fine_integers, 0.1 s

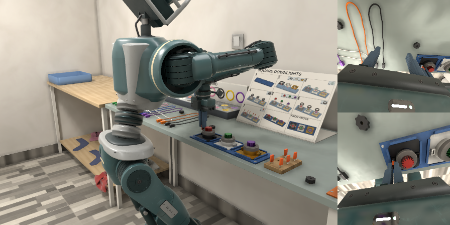R 289 26 58, 0 0 -100, 19 -98 0, 5. L 381 198 130, 0 1 -100, 1 -100 -1, 70. Base. Camera -372 -1037 456, 41 87 -26, 90 -43 -3
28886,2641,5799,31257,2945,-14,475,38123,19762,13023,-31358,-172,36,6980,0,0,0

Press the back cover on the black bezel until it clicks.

28890,2647,5323,31255,2950,-3,5,38135,19757,13017,-31363,-173,32,6980,17,9,4
